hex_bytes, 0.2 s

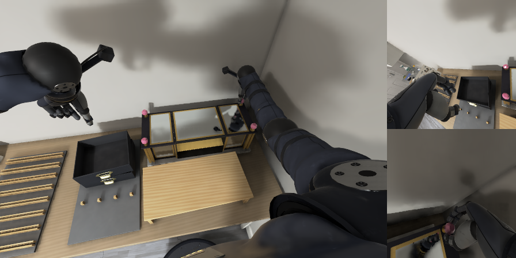R 251 623 681, -6 99 -8, 59 10 80, 27, tips 13 26 124, 24 68 125, 6 67 125, -10 42 56, -22 42 51. L -297 352 315, 0 100 -1, 82 0 -57, 29, tips 15 -25 124, 24 -68 125, 7 -69 125, -10 -40 66, -21 -39 60. Base. Head -25 52. Camera 827, 0 79 62, 100 0 0

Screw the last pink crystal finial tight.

7F68058038017893CA9DC80C7D37FF7FF8247FF8008277FD80B7DC8257F97FE822800800800800800800B2C800800800800800800800800800800800800800800800800800800800800
